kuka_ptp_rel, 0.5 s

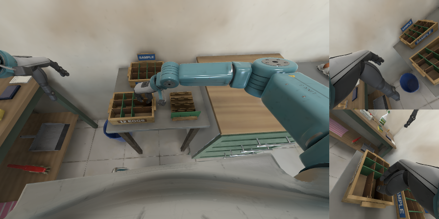R joints 76 21 -93 96 59 -42 17, 458 51 49, 6 7 -100, 41 91 8, 17, tips 15 31 125, 21 62 125, 4 63 125. L joints 41 66 -22 126 58 -87 41, 451 334 203, 0 0 -100, -100 0 0, 96, tips 15 12 123, 21 -106 124, 4 -106 125. Torso joints 365. Camera 117 -8 517, 51 -6 -86, -12 -99 0

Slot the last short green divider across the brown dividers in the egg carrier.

R: PTP_REL {A1 -11.49, A2 14.39, A3 6.50, A4 23.42, A5 -30.32, A6 -23.64, A7 39.34}
R: GRIP(16.7)
L: PTP_REL {A1 0.15, A2 -0.05, A3 -0.02, A4 -0.05, A5 0.05, A6 -0.11, A7 -0.03}
